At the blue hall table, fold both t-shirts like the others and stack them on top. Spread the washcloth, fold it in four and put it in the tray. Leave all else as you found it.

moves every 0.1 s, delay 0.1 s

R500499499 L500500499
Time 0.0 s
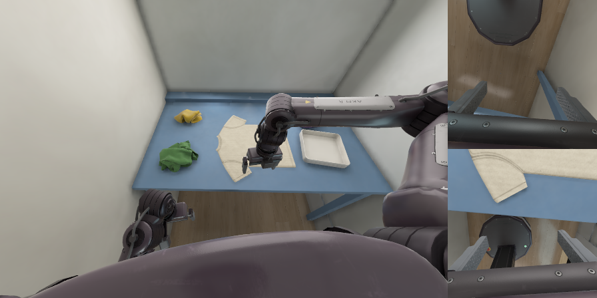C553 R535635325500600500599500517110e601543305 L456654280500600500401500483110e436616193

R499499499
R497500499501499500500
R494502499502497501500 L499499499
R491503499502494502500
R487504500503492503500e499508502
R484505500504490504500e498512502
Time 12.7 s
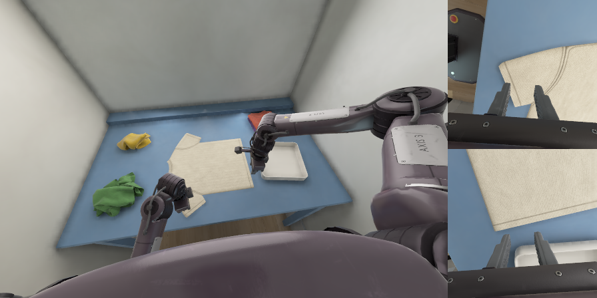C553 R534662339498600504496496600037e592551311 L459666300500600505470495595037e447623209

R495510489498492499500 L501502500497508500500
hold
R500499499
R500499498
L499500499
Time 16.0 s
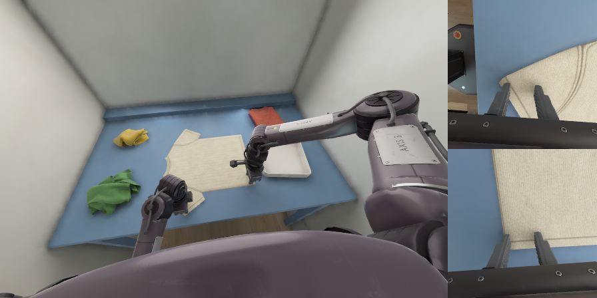C553 R531669330500600500483500598037e587554313 L458669297499600501483499599037e447622208

hold
L500499499
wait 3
R500501499 L500501499
R500503499 L500503499
R500503499 L499503499
R500502499 L499503499
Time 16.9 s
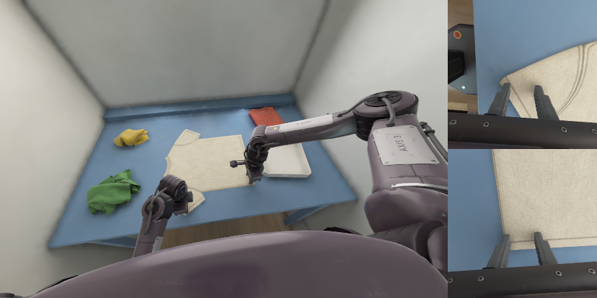C553 R531670330500600500483500598037e587555313 L458669297499600500483499599037e447622208

R500502499 L500503499
R499503499 L500503499
R499503499 L499503499
R500503499 L499503499
R500499499 L500499499
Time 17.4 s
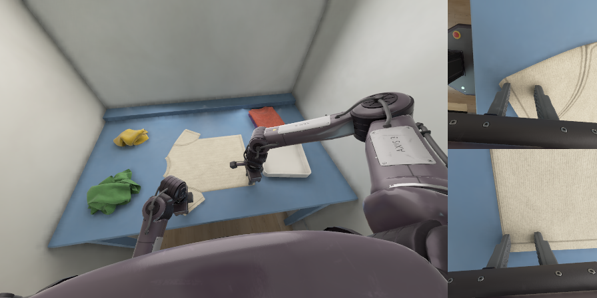C553 R531671331500600500483500598037e586556314 L458671297499600501483499599037e446622208

hold
hold
hold
hold
hold
hold
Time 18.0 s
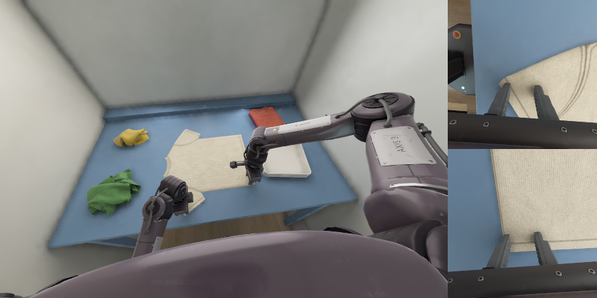C553 R531671331500600500483500598037e586555313 L458671297499600501483499599037e447622208

R500500499
R500501499 L499501499
R500502499
R500502499 L500501499
R500503499 L500502500
hold
R500502499
hold
L500502499
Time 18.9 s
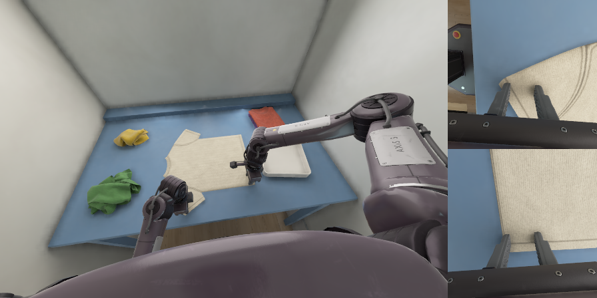C553 R531671331500600500483500598037e586556314 L458671298500600500483500599037e447622209

hold
hold
R500502499500500500497 L500502499500500500497
hold
hold
R500502499500500500508 L500502499500500500508
R500502499500500500497 L500502499500500500497
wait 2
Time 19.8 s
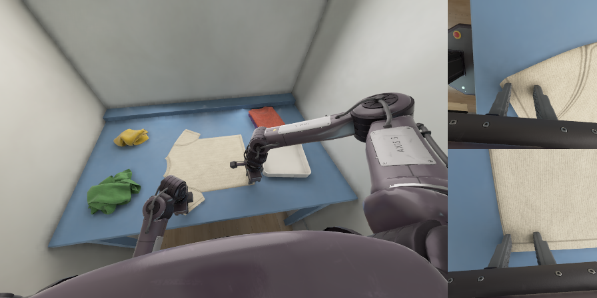C553 R531671331500600501483500598034e587556314 L458671298500600500483500599035e447622209

L500502499500500500508
R500502498499500500497 L500502499500500500497
hold
R500503498500500500497
hold
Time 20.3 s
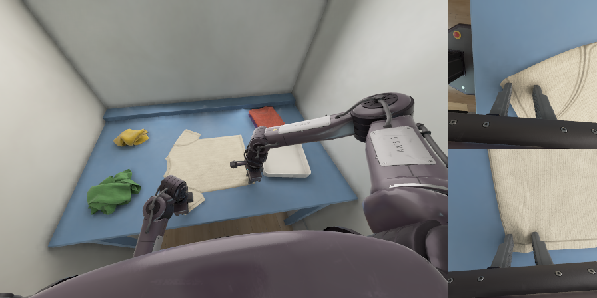C553 R531671331500600500483500599026e586556314 L458671298500600500483500599029e447622209

R500502498500500499497 L499502499500500500497
hold
R500502498499500500497 L500502499500500500497
hold
R501503498500500500497 L499502499500500500497
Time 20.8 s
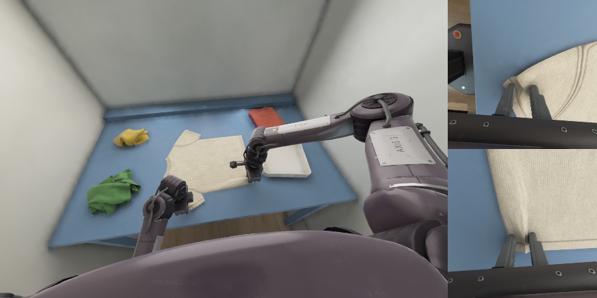C553 R531671331500600500483500599020e586556314 L458671298500600500483500599024e447622209

hold
R501502498500500500497 L500502499500500500497
hold
R500503498499500499497 L500502499500500500497
hold
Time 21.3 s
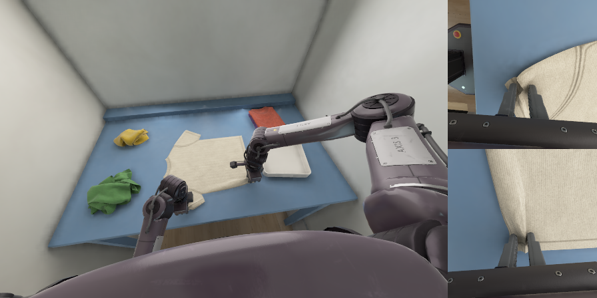C553 R531671331500600501483499599013e587556314 L458671298500600500483500599015e447622209

R500503498500499500497 L499502499500500500497
hold
R501502498499500500497 L500503499500500500497
hold
L499502499500500500497
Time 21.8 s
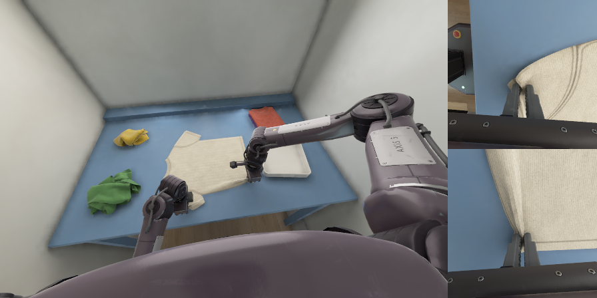C553 R531671331500600500482500598005e586556314 L458671298500600500483500599010e447622209

R500503498
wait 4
R500502498
hold
hold
R500503498
hold
hold
R500502498500500500500
hold
R500503498 L500503498
hold
hold
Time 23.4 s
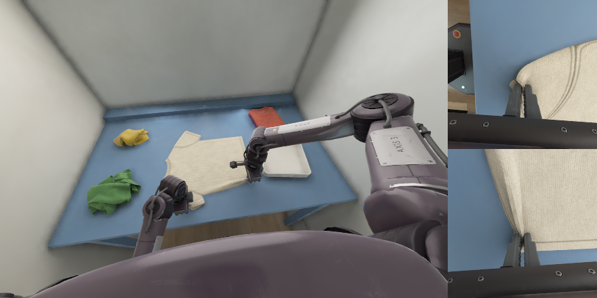C553 R531671331500600500483500598005e586556314 L458671298500600500483500599005e447622209

R500498499497500499497 L499491502502500501497
R500494500495500499500 L498479505505500501500
R499491503494500499500 L498473509506500501500
R499489504495500499504 L498475512505500501504
R498489504495500499504 L497478517505500501500
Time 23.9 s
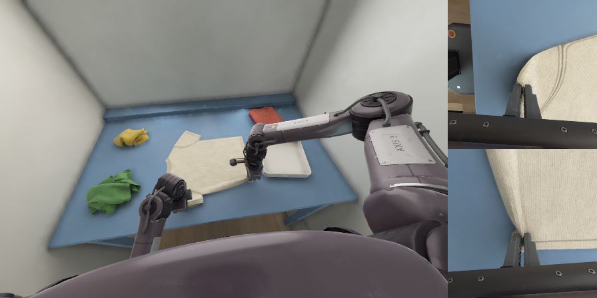C554 R531669331502600494483506598004e585555314 L458664300499600506483494598005e447622209

R499491505495500499500 L496480520504500500504
R499493507495500499500 L496483522501500500500
R498493507496500500500 L496486523499500500500
R498494507496500500500 L495488524498500500500
R499495507496500499500 L495490524498500500500
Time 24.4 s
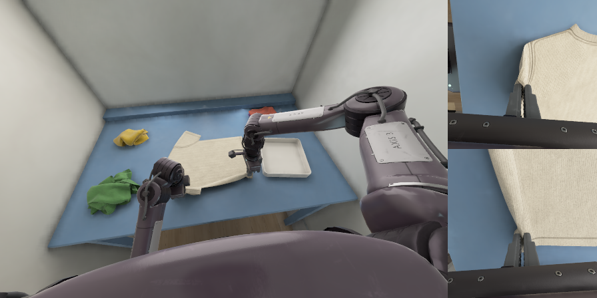C554 R530665335503599485483515597004e581553316 L456654311498600510483490598004e450624220

R498495507496500499500 L496492525498500500500
R498496507497500499500 L495494525498500500500
R498497507497500499500 L495496525497500499500
R499498507496501499500 L495498525496500499500
R499499507496500499500 L495500525495500499500
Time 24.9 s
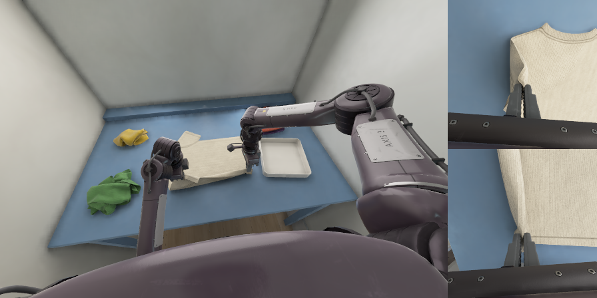C554 R529663339504597478483522596004e576553317 L453650325499600504483496598003e453623237

R499499507496500499500 L495501525494500499500
R498500507496500499500 L496502525494500499500
R498500507497500500500 L496504524494500499500e492488534
R499501506497500499500 L495507523494500499500
R499502505496500499500 L495509522493500499500
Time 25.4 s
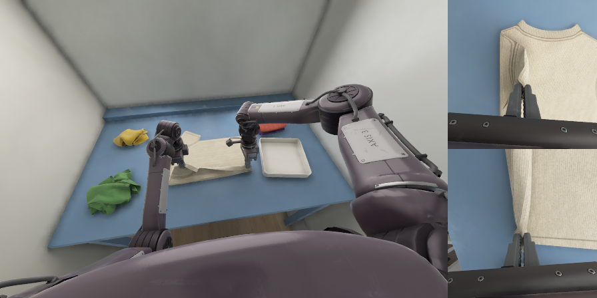C554 R529663344505596471483530594004e568555319 L451651339501600492483508598003e451618256

R498503505495500499500 L496512521493500499500
R499504505495500499500 L496514520493500499500
R499506504495500499500 L497517517492500499500
R499506503496500499500 L497519513492500498500
R500507501495500499500 L498521509492500498500
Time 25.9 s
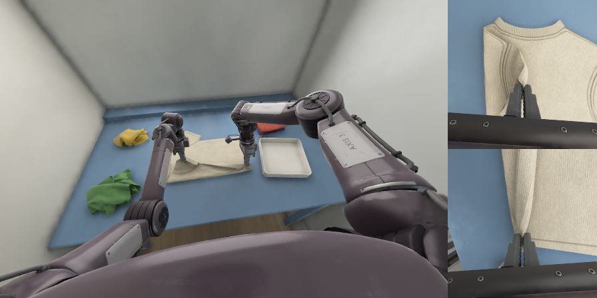C554 R528665347507592462484538591004e556559319 L449659351503597477484523596003e448608273

R500507500495500499500 L499522505492500499500
R499504499 L499515502
R499500498 L499505499499499500500
L500499497
L500498497500500500500
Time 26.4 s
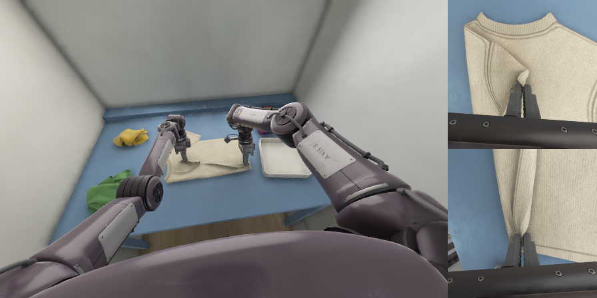C554 R528668349508590457485544588004e545566317 L448668354505594466484534593003e445597283

L500499497
hold
hold
R501499496
R502499494 L500498496
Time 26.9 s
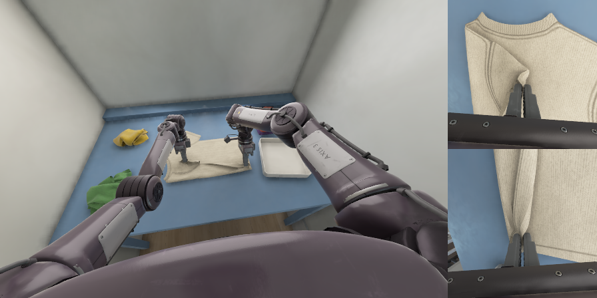C554 R528668349508590457484544589004e544566317 L448668355505594466484534593003e445597284

hold
R502498496
hold
hold
hold
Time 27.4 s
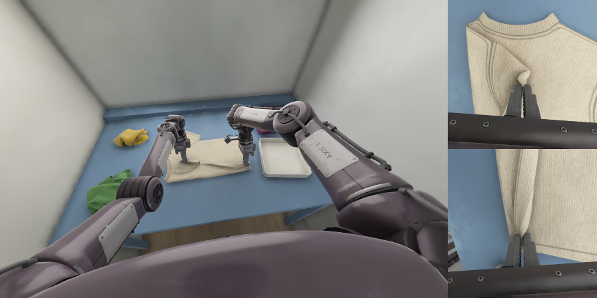C554 R528668348508590457484544589004e546565317 L448668354505594466484534593003e445597283

R501499496500500500529 L500498498500500500530
hold
hold
hold
hold
hold
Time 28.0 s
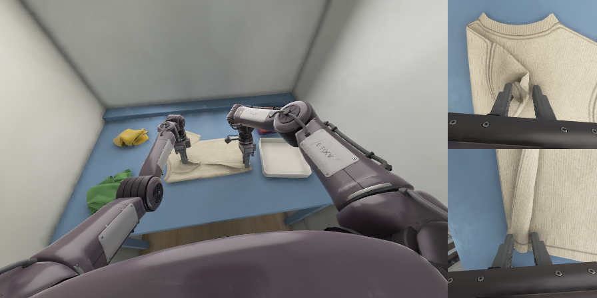C554 R528668348508590457484544588033e546565317 L448668354505594466484534593033e445597284

hold
hold
hold
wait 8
R501500502506500501500 L499499503506500500500
R500500507513500502500 L498499509513500501500
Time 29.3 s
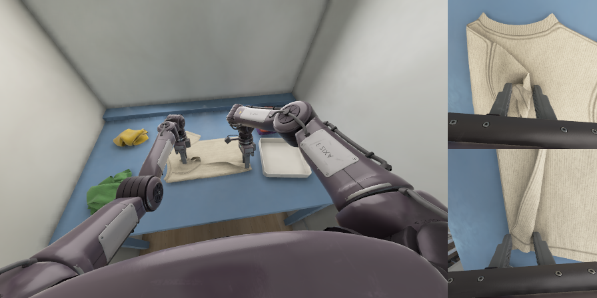C554 R528668348508590457484544588033e546565317 L448668354505594466484534593033e445597284

R499499511516500503500 L499500511515500502500
R498498512516500503500 L499499512514500502500
R497498512516500503500 L498499512512500502500
R496498513516500503500 L497500512510500502500
R497499513515500503500 L497501512509500501500
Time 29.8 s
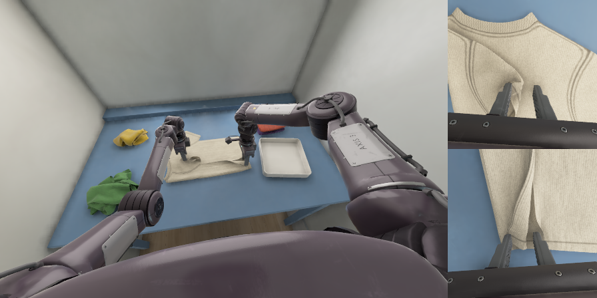C554 R527668354503598483483518597033e566559319 L447668361502599490483510598033e444605276

R497499513514500503500 L497500513509500501500
R497499515511501502500 L497499514508500501500
R497499518508501501500 L497499515507500501500
R497500517507500501500e493499502 L497499515507500501500
R497500516507499501500e495499501 L497498512507500501500
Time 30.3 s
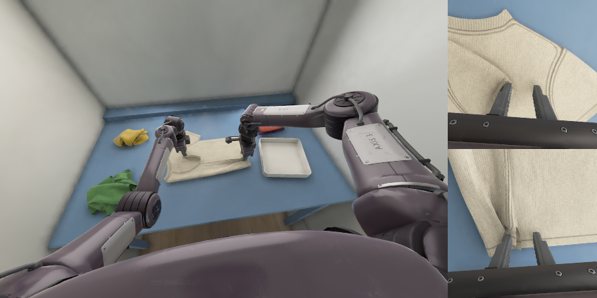C554 R525668363499600505483495598033e573558317 L446668370500600505483495598033e443605276

R498497512505500501500 L498496506506500501500
R498495508 L499494502505500501500
R499492507501500500500 L500492501504500501500
R498489506501500500500 L500489501503500501500
R498486506501500500500 L499486501503500500500
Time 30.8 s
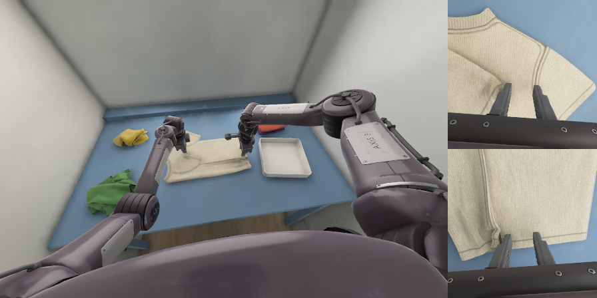C554 R524666370498599512483487598033e572557318 L445666374498599515483485597033e442606275

R499483505501500500500 L499483501504500500500
R499480503501500500500 L499480500504500500500
R499478502 L500478500503500501500
R500477501501500500500 L500477500503500501500
R500477501 L499477500503500500500
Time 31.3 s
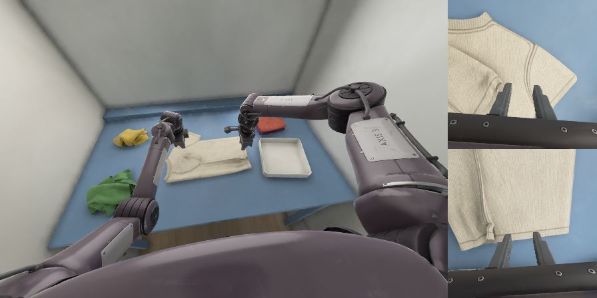C554 R524657373498599514483486598033e573552318 L445657375497598522484478596033e441608272

R500485500 L499485499502500500500
hold
hold
hold
hold
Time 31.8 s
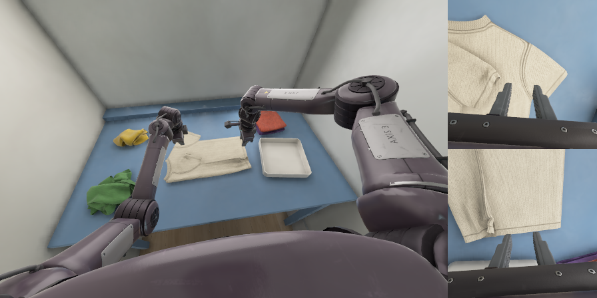C554 R524651374497599515483485597033e574549317 L445651375496597524484475596033e441609272

hold
R499499499 L500498499
R499499500 L500498500
R499499500
hold
hold
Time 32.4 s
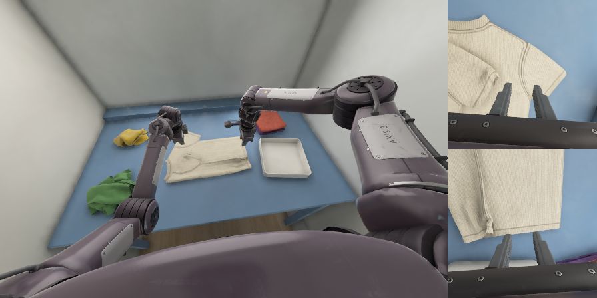C554 R524651374498599515483485597033e574549317 L445650376496597524484475596033e441608272

hold
B504500500
B513500500
B522500500
B530500500
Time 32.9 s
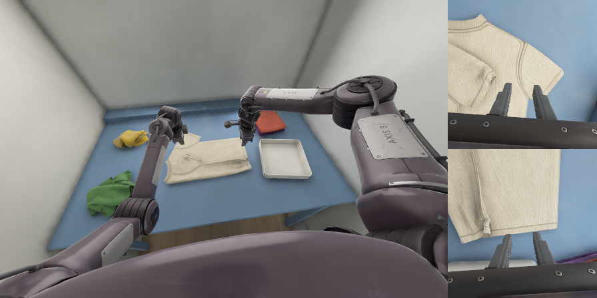C553 R523650375497599515483485597033e574549318 L444650377496597525484475595033e441609273

B536500500
B540500500
B540500500
B538500501
B533500501
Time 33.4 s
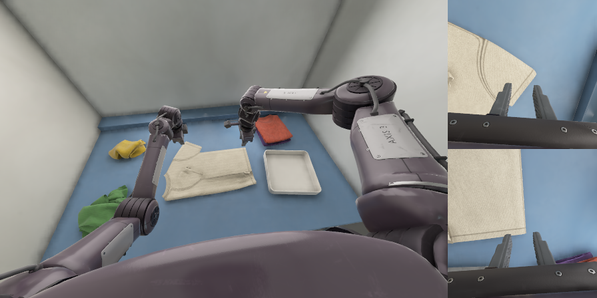C554 R523651374498599514483485597033e574549315 L445651375496597524484476596033e442608270

B526500500
B518500500
B509500500
hold
hold
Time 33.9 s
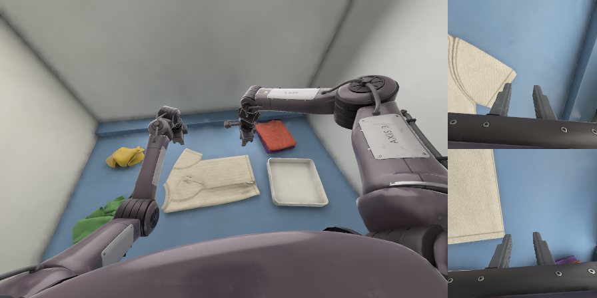C554 R524651373498599514483485597033e574549316 L445650375496597524484476596033e442609270

hold
hold
L499501501
R499500500
hold
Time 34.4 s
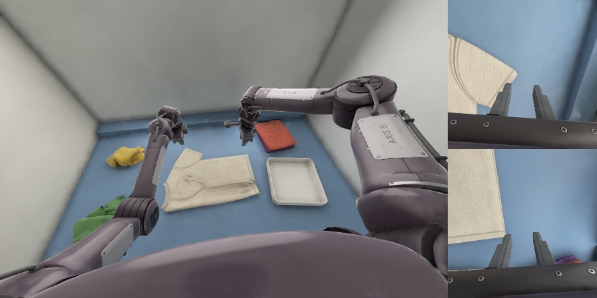C554 R523651374498599515483485597033e574549317 L445651376496597524484475596033e441608272

hold
hold
R502506491497500500495 L501507495496500499500
R504514484495500499500 L502515491491500499500
R505517481494500499500 L504517490489500499500
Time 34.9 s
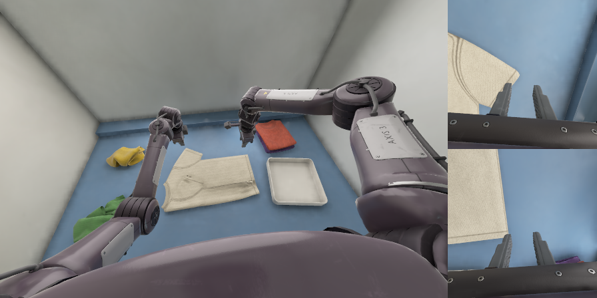C554 R524653372498599512483488598033e574550318 L445653375497598520483480596033e442608273

R505516481494500499500 L504516490489500498500
R505515481493500499500 L503516489489500498500
R504514482494500499500 L502515490490500499500
R502508489496500499500 L501509494494500499500
R501502495 L500502497
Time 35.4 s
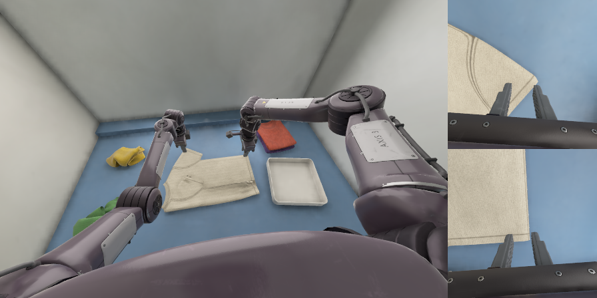C554 R527662363500600500483499599028e573554317 L447662370500600500483500599033e444603278

hold
hold
R500507499 L500506497
R501515498501500500500 L500514497
R501518497 L499517497500499500500
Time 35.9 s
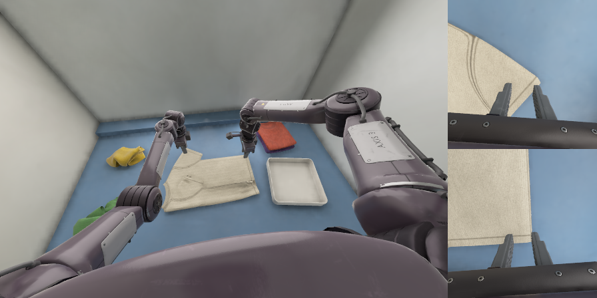C554 R527664363500600500483500599028e573556318 L447664370500600500483500599033e444602279

R502516497 L499515497
R501509497 L500509497
R500502498 L500502498501500500500
hold
hold
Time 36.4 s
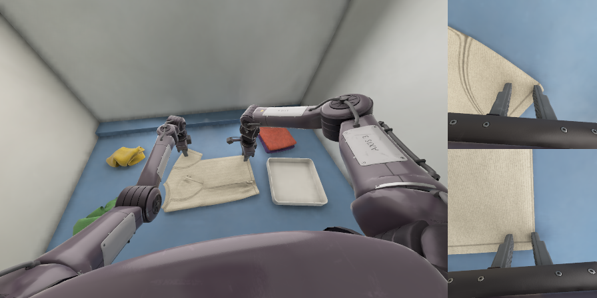C554 R527670362500600501483499599028e572559317 L447670369500600500482500598033e443603279

hold
R499500499 L500500499
R500502499 L500501498
R500503498
R500502498 L500500498
R500503498 L499500499
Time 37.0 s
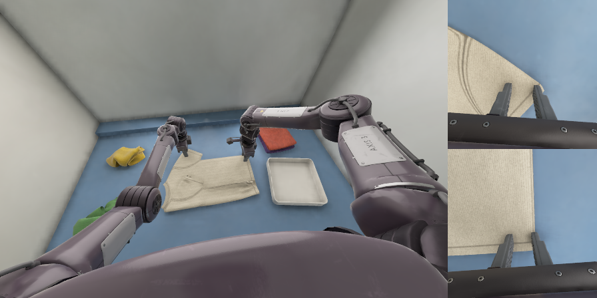C554 R527671362500600501483499599028e572560317 L447670369500600500482500598033e443603279

L499501499
L500501499
hold
L500501498
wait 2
R500502498500499500497 L500502499500500500497
